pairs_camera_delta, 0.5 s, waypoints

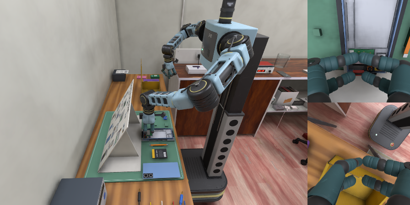R 122 -200 1309, 10 79 60, 55 46 -70, 0, tips 1 0 133, 19 13 106, -19 13 105, -19 -12 105. L -30 161 942, -2 84 55, 6 55 -84, 0, tips 19 6 109, 19 -7 108, -19 -13 109, -19 13 109. Base. Camera 676, 2 -84 -54

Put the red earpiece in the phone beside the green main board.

R: position x=-1 y=+0 z=+1 rotation rx=-0.1 ry=+0.0 rz=+0.0 thumb thumb_x=+0 thumb_y=+0 thumb_z=+0 index index_x=+0 index_y=+0 index_z=+0 middle middle_x=+0 middle_y=+1 middle_z=+0 ring ring_x=+0 ring_y=+1 ring_z=+0 | L: position x=+0 y=+7 z=+3 rotation rx=-0.5 ry=+0.2 rz=-0.1 thumb thumb_x=+0 thumb_y=-1 thumb_z=-1 index index_x=+0 index_y=+2 index_z=-1 middle middle_x=+0 middle_y=+3 middle_z=-2 ring ring_x=+0 ring_y=-3 ring_z=-2 | base forward=+0 left=+0 turn_left=+0.0
